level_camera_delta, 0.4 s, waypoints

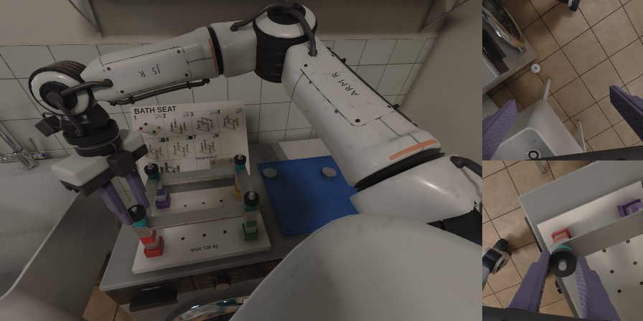R -231 334 260, 0 100 0, 36 0 93, 36. L -404 235 -28, 0 100 0, -27 0 -96, 128. Base. Head -46 37. Camera 520, 0 60 80, 100 0 0

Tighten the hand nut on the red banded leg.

R500500500500603500494 L500500500 B500500500
